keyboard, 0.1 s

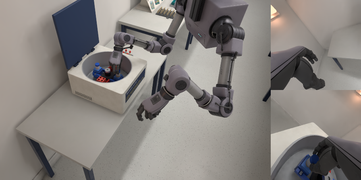R -82 986 1155, 1 100 -1, -28 0 -96, 28, tips 14 25 125, 22 68 125, 5 67 125, -12 43 56, -28 40 50. L 91 782 617, 0 100 -1, 95 0 32, 62, tips 15 -8 125, 24 -85 125, 5 -85 126, -11 -40 66, -27 -38 59. Base. Camera 1183, 3 71 70, 100 -4 0

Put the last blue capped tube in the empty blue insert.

R> d1 r13 w13 z7 thumb 0 -4 0 index 1 3 0 middle 0 3 0 ring 0 -1 2 little 0 -1 2
